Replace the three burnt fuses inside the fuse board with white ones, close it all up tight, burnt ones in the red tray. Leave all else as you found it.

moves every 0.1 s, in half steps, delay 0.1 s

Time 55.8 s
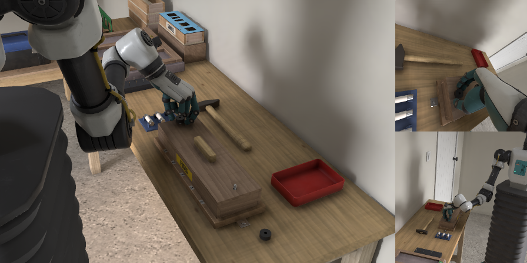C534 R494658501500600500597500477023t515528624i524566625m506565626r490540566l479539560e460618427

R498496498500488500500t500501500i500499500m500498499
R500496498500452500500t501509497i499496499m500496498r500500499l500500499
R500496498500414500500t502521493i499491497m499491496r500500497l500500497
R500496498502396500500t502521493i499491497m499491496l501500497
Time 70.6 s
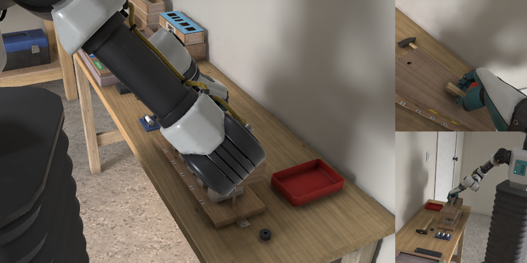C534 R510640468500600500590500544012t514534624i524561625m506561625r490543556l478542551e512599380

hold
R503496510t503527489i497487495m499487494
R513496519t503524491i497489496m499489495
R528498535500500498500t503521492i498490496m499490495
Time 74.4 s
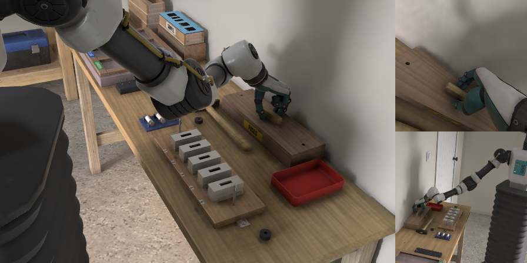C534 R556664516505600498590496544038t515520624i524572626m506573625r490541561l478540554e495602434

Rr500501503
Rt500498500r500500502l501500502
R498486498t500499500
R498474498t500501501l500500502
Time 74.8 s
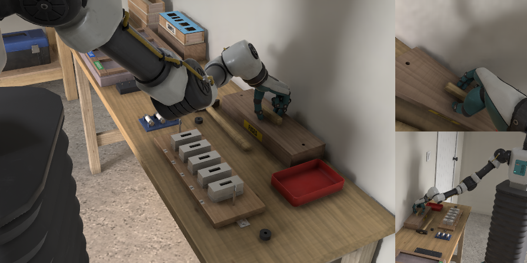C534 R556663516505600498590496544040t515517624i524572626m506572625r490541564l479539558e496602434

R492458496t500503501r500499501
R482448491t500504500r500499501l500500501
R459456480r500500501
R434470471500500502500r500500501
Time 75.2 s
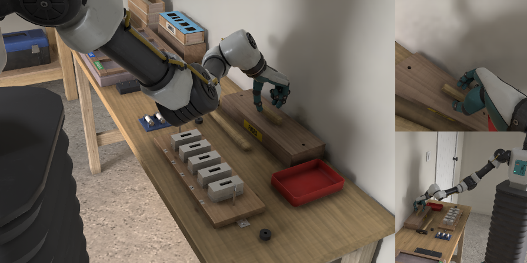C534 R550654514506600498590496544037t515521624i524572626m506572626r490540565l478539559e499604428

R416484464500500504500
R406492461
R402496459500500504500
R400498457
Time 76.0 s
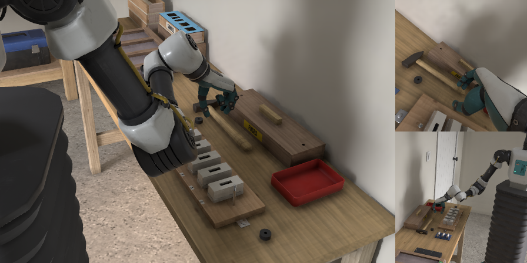C534 R512653498502600500590498544036t515521624i524572626m506572626r490540566l478539559e485617407

R416508466
R435516473
R459518484
R480516493500498502500
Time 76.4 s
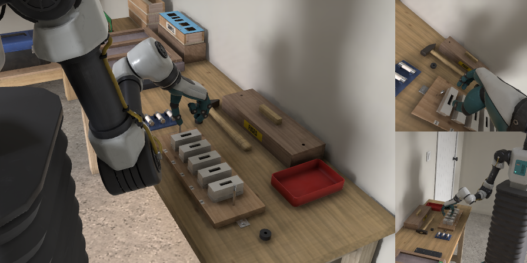C534 R498656492501600500590499544036t515521624i524572626m506572626r490540566l478539559e472622402

R494510498
hold
R498498500
hold
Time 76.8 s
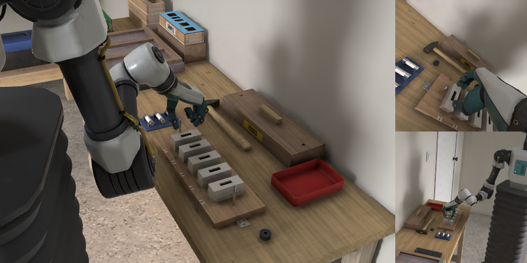C534 R498657492500600500589500545036t515521624i524572626m506572626r490540566l478539559e472622401

hold
hold
hold
R500496498
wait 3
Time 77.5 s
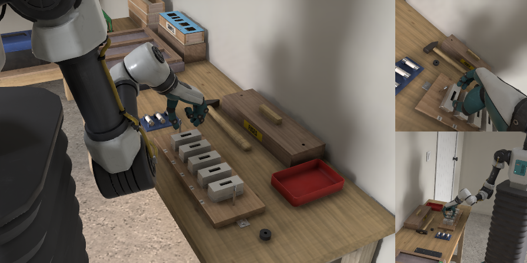C534 R498657492500600500589500545036t515521624i524572626m506572625r490540566l478539559e472622401

Ri499502500m500499499
Rt499493501i498510501m500491495
Rt499481502i495522501m499475477
Rt500472500i495528499m500475462
Rt501475497i496522497m499484461
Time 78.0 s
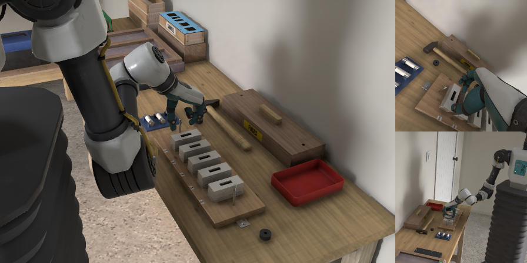C534 R498657492500600500589500545060t515497626i519599626m505546593r490540566l478539559e472622401

Rm501495477
Rt500494498i497504498m501498491
Ri497501499m501500495
Rm500500496
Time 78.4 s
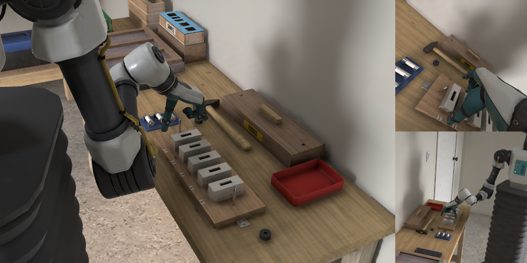C534 R498657492500600500589500545070t515488623i516603625m506543577r490540566l478539559e472622401

hold
Rm500500499
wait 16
R498506500t500504501i500499500
R498514498500502500500t500510502i500496501m500500499
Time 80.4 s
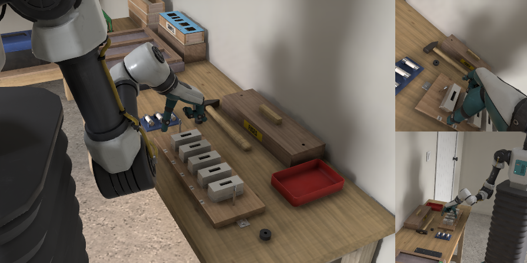C534 R498658492500600500590500545066t515490623i515598626m506543574r490540566l478539559e472622401

R498524498t500519504i500488503m500500497r500500498l500500499
R500532498t500507502i500499500m500500499r499500500l501500500
R500534498t500512501i500493501m500500498r500500498l501500499
R498528498t500518500i500485501m500500497r500500497l500500497
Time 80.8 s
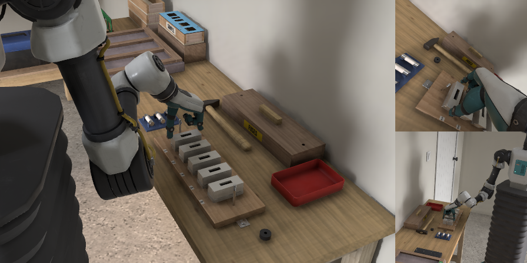C534 R498664492500600500590500544049t515503626i515590628m506543572r490540565l479539559e471622400

R496522500t501520500i501484501l500500497
R496518498498502500500t501517501i501486501m500500497r500500497
Rt502515501i501489501m500500497r500500497l501501498
Rt502514501i501490501m500500497l501501498
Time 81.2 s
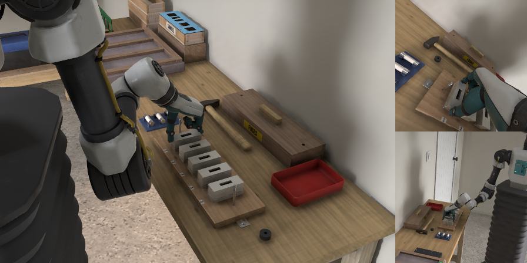C534 R498665492501600501590499543048t515503626i515589628m506544568r490540561l479540555e470622401

Rm500500497r500500497l500501498
Rm500500497l500500498
Rt502522500i501482501m500501498r500501498l500500498
Rt502529499i501475500l500501499
Rt502530498i502474499m500501501r499502500
Rt502531498i502473499l500500501
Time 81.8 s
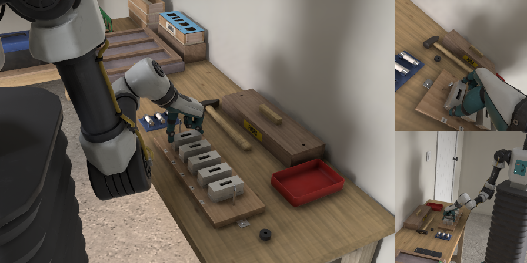C534 R498666492501600501590499543049t515503626i515589628m506545565r490542558l478541552e470622401

R496510496t502533498i502472499m500500502r500501501
R496502496t502534497i501471498
R496488496t502535497i501470498
R496464498t502536497i502468498
R500440500t502536496i503466497
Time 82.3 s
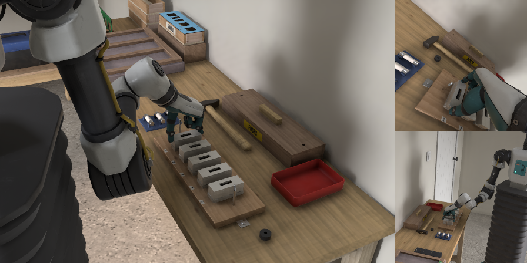C534 R498663492500600500590500543047t515505626i514589628m506545566r490542559l478541553e471622401

R514436501t502538495i503463496
R534446502
R562466505t502540494i502461495m500500499
R587484508t502541494i503460495
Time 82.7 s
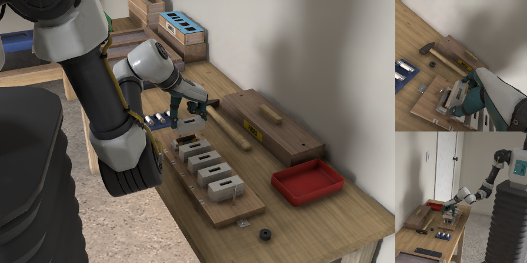C534 R505653492500600500590500543047t515505626i514589628m506545566r490542559l478541553e482619402

R598494507t502542493i504459494r500500499
R602498507t502543493i504457494
R602498507t502544492i504456493
R604498507t503546492i504455493m500500499l500500499
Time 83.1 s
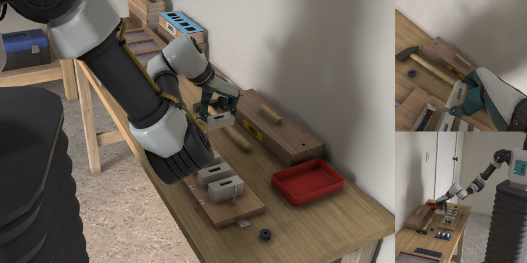C534 R528653494500600499590500543047t515505626i514589628m506545566r490542558l478541553e502609402

R604500507t503547491i505454492
R605500509
R603500509t503549490i504452491
R600502507t503550489i504450490
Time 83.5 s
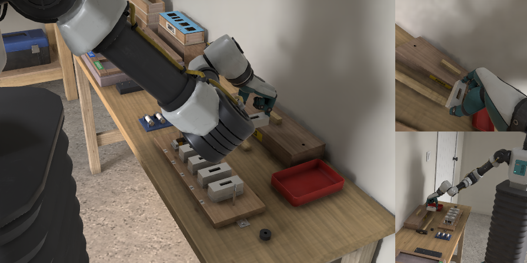C534 R548653495500600499590500543047t515505626i515589628m506544565r490542558l478541552e514598404

R582512506
R564522505t503551488i506447489m500500499r499501499
R534532502i506445488
R510534499t506550487i495443486l501501499
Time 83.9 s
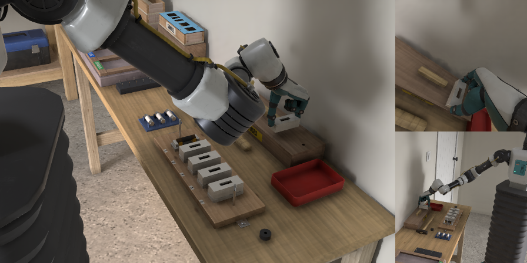C534 R565657496500600500590501543042t509509625i537588628m506545564r490543557l478541552e514597410

R498526500t518550487i482445485
R496512500t521550487i493440484
hold
Rt513553482i505435482r500500499
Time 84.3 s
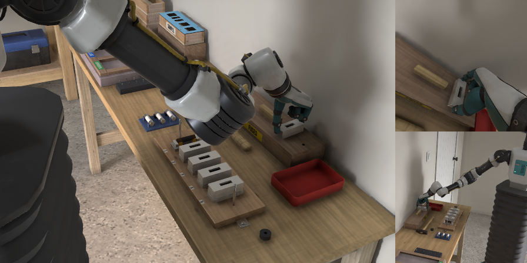C534 R566661496500600500590500543044t515510626i516594626m506544564r489543557l479542551e512599411

R496508498t510553481i507434479m500501499
hold
Rt503539490i508447492
R496506502t498512499i502479503m500499500
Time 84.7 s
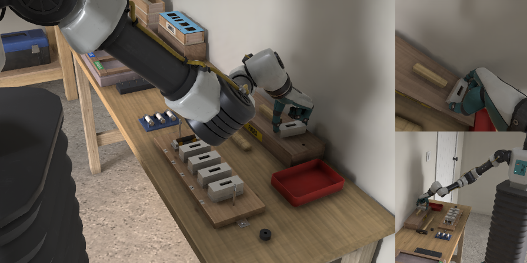C534 R566662496500600500590500544042t523514625i511598623m506545563r490543556l479542551e512599411

Rt496496500i501498502m500499501
Rt497495500i500502501
Rt498495500i501504500
Rt497478498i502508499m500499505r500500503l500498504
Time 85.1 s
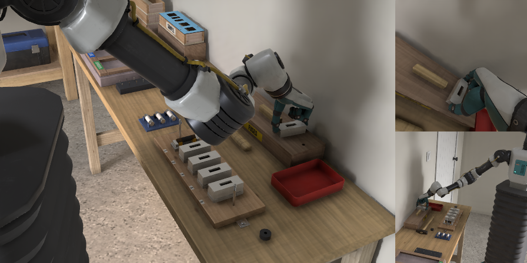C534 R566663496500600500590500543049t519508625i512600625m506544564r490543556l479542551e511599412

Rt497483498i504508498m500500506r500499504l500499503
Rt497490499i503504499m500500506r500498507l501498506
Rt498500500i501500500m500500506l501499504
Rt499502500i500497501r500500503l500499504
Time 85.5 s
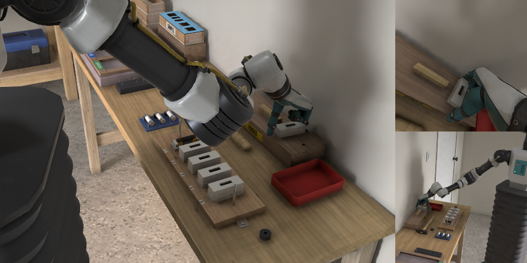C534 R565663496500600500590500543068t516492624i515605624m506544570r490541562l479539556e511599411

Rt499502500r500500502l500500502
hold
R498494498
R498484498r500499501
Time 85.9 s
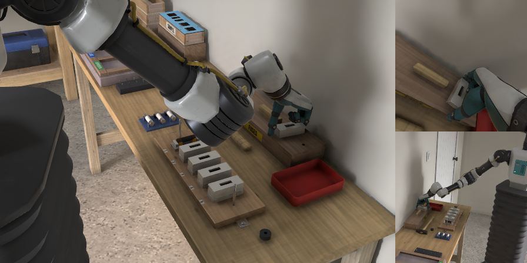C534 R565663496500600500590500543064t515494624i515601625m506544574r490541565l478539559e511599411

R496472498
R490458495i500499500
R479452489
R455464476
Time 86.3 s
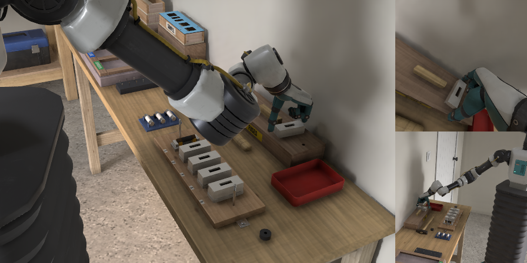C534 R564657495500600500590500543062t515494624i515598626m506544574r490540566l478539559e516595407

R430478464
R412494455
R403502451i500504499
R399508449
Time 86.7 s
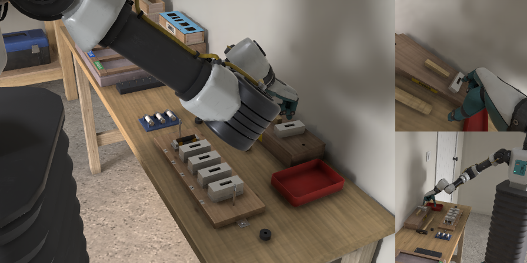C534 R549653488501600500590499543061t515494624i515595627m506544574r490540566l478539559e519592395

R397508447
R397508447
R399508449
R403508451
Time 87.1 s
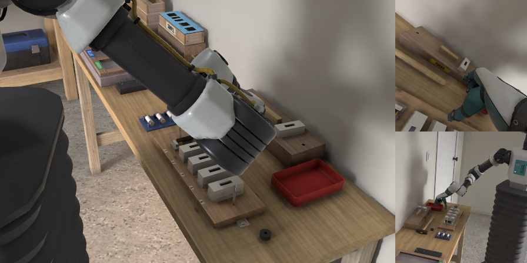C534 R525655475501600500590499543062t515494624i515598626m506544574r490540566l478539559e512600384

R410506455
R430504468
R455504480
R478502491
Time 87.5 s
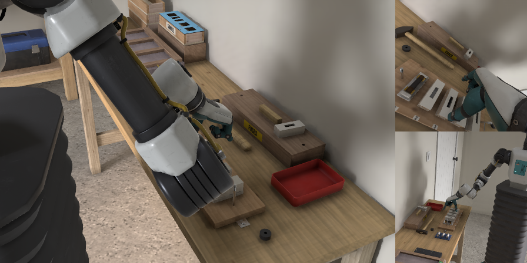C534 R511657468501600500590499543062t515494624i515598626m506544574r490540566l478539559e497610377

hold
hold
hold
hold
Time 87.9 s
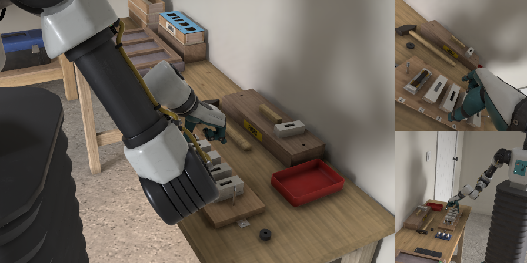C534 R510657467500600500590500543062t515494624i515598626m506544574r490540566l478539559e496610376

hold
R496498502
hold
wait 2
R496506502
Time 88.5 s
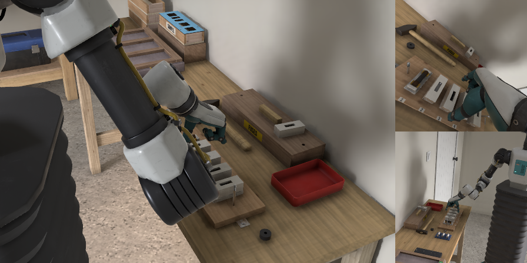C534 R510657468500600500590500543062t515494624i515598626m506544574r490540566l478539559e496610376

R496514500500498500500
R496524500
R498532502
R498532502
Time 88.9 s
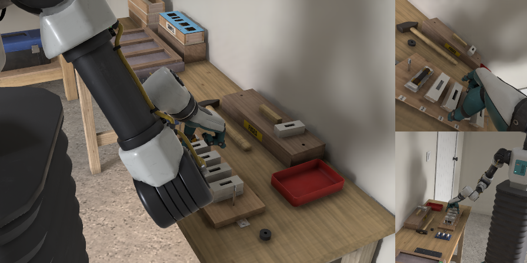C534 R509663468500600500590500544062t515494624i515598626m506544574r490540566l478539559e493612376

R498528502
R498520502
R496510500
R498502500
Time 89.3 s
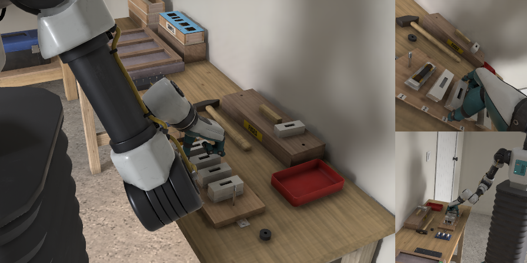C534 R509667468500600500590500544062t515494624i515598626m506544574r490540566l478539559e490613376

hold
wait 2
Rt500506500i500492499
hold
Rt500505500i500494499
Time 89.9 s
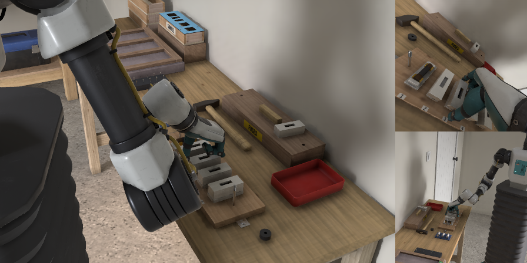C534 R509667468500600500590500544056t515497624i515592626m506544574r490540566l478539559e490613376

Rt500505500i500505500
Rt500505501i500495501
Rt501518501i501480500m500500498r500500498l500500499
Rt502537496i503460494m500500497r500500497l501500497
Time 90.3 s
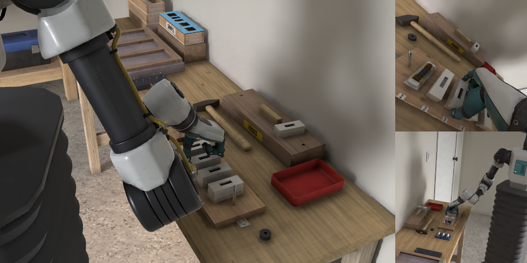C534 R509667468500600500590500544049t515503625i515591626m506544574r490540566l478539559e490613376

Rt504557484i506443482m500500497r500500497
Rt505560482i507441480m500500497r500500497l501501497
Rt504554486i506446484m500500497r500500497
R498492502t503545490i505451489m500500497l500500498
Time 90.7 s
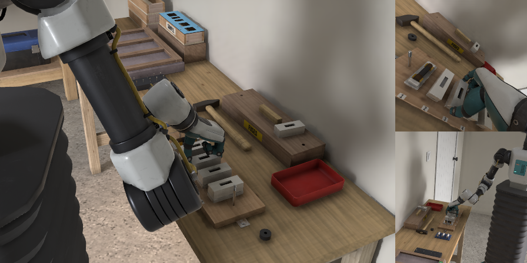C534 R509667467499600500590501544045t515508625i514591625m506544569r490540561l479540555e490613376

R500482502t503535494i505458494m500500497r500501497l500500498
R504466504t502526497i504466497m500500497l500501498
R510456505t501517499i502475499m500500497r500501497l500501498
R527458515t500510500i500486500m500500497r500501497l500501498
